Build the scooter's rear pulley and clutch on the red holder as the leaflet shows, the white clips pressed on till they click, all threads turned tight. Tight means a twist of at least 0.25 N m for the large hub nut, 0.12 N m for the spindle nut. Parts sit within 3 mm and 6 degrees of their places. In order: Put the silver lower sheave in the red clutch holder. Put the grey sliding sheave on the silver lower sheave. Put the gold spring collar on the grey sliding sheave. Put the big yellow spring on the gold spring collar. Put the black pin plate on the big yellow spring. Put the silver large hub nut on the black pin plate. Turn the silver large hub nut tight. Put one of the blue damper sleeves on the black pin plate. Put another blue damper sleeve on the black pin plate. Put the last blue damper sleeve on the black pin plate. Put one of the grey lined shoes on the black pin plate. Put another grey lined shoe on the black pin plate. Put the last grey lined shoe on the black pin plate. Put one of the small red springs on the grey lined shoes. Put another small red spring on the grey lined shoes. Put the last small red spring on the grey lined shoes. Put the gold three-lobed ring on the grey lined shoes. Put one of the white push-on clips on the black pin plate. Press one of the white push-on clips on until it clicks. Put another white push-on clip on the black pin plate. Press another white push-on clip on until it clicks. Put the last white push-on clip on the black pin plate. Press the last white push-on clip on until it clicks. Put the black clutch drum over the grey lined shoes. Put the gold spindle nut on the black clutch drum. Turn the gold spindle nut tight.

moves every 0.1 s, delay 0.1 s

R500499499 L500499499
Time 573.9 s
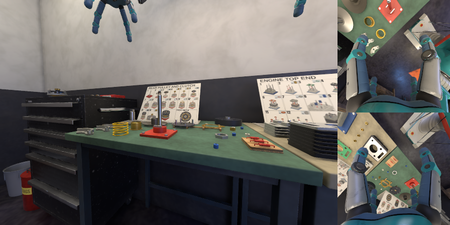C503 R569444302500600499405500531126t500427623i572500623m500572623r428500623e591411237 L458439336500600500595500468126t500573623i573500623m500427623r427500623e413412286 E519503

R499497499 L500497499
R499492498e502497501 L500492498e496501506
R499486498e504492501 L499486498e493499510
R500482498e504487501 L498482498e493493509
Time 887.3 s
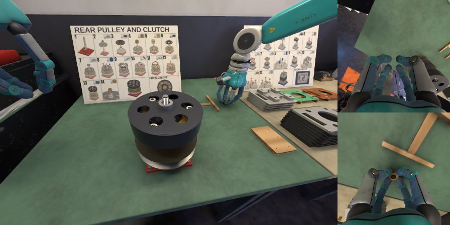C538 R559561350500600500519500598015t500486623i514500623m500514623r485500623e602473304 L443519294500600500496500600018t500515623i515500623m500484624r485500623e398419261 E491538

R492473493500493500500
R483471484500486500500
R473470476500481500500
R469472471500476499500
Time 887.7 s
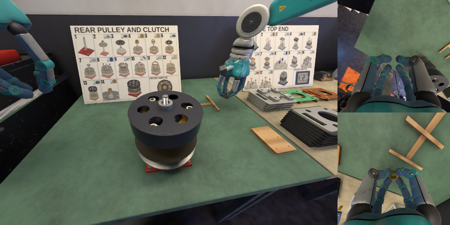C538 R553551345500600500504500600015t500486623i514500623m500514623r485500623e603467304 L443519294500600500496500600018t500515623i515500623m500484624r485500623e398419261 E491538

R467474469500473500500e491482503
R466475468499470500500
R466475468499468500500
R466476468500467500500
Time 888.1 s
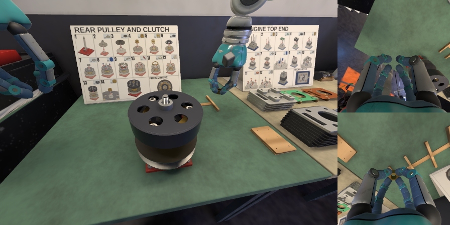C538 R539539332500600500462500593015t500486623i514500623m500514623r485500623e600459305 L443519294500600500496500600018t500515623i515500623m500484624r485500623e398419261 E491538

R465475468500466500500
R466475469500466500500
R467476469500467500500
R466475468500468500500
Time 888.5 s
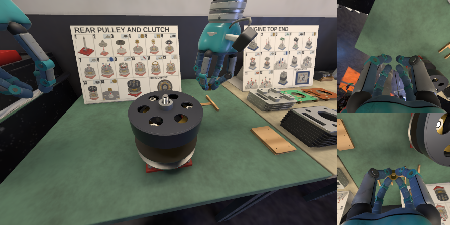C538 R524529319500600501422500562015t500486623i514500623m500514623r485500623e593454307 L443519294500600500496500600018t500515623i515500623m500484624r485500623e398419261 E491538

R466475468499469500500e472485504
R466476469499472500500
R467476470500474500500
R470480472500479501500
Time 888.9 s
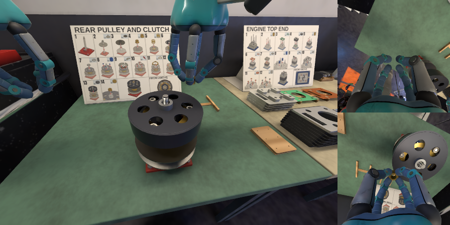C538 R509519305500600500402500521015t500486623i514500623m500514623r485500623e581448308 L443519294500600500496500600018t500515623i515500623m500484624r485500623e398419261 E491538

R475486475500484501500
R482497482500489500500
R488507488500493500500
R494512494500497500500
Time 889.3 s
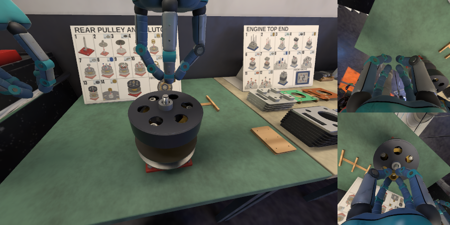C538 R500516296500600500400500499015t500486623i514500623m500514623r485500623e570446309 L443519294500600500496500600018t500515623i515500623m500484624r485500623e398419261 E491538

R498512497500499500500
R500507499i487499493r513499493
hold
hold
